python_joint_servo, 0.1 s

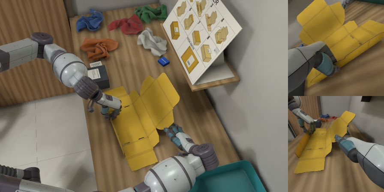R joints 87 22 -46 50 96 -92 -46, 825 -130 64, -44 15 -88, 29 96 2, 35, tips 72 128 91, 37 177 120, 7 190 125. L joints 75 51 -65 127 37 -87 69, 601 142 46, -13 -1 -99, -99 -3 13, 0, tips 21 -47 152, 25 -64 153, 6 -63 152. Torso joints 443. Base. Camera 549 -699 1239, 16 61 -78, 96 -26 0
right.servo_j([1.522, 0.389, -0.804, 0.866, 1.667, -1.604, -0.808])
right.gripper.move(0.035)
right.move_thumb(0.072, 0.128, 0.091)
right.move_index(0.037, 0.177, 0.120)
right.move_middle(0.007, 0.190, 0.125)
left.servo_j([1.315, 0.882, -1.139, 2.211, 0.645, -1.520, 1.212])
left.gripper.move(0.000)
left.move_thumb(0.021, -0.047, 0.152)
left.move_index(0.025, -0.064, 0.153)
left.move_middle(0.006, -0.063, 0.152)
torso.move(0.443)
base.move(0.000, 0.000, 0.000)

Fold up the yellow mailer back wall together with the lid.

right.servo_j([1.517, 0.405, -0.791, 0.905, 1.714, -1.682, -0.631])
right.move_thumb(0.073, 0.128, 0.091)
right.move_index(0.037, 0.177, 0.119)
right.move_middle(0.006, 0.189, 0.126)
left.servo_j([1.306, 0.881, -1.147, 2.201, 0.636, -1.510, 1.210])
left.move_thumb(0.025, -0.077, 0.139)
left.move_index(0.028, -0.046, 0.145)
left.move_middle(0.006, -0.057, 0.149)
